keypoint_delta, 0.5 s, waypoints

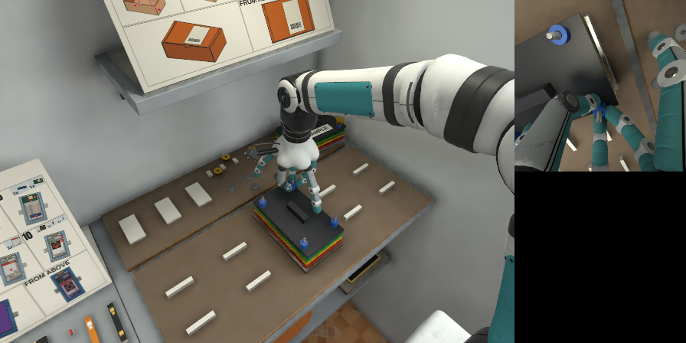R 81 553 515, 1 100 0, 65 0 76, 11, tips 0 -14 147, 89 -29 145, 8 10 147, -8 11 147, -89 -29 145. Base. Camera 648, -1 70 71, 100 1 0

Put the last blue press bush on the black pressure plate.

R501499500495500495504500506t500496499i503499499m503504499r497503499l497499499 B500500500
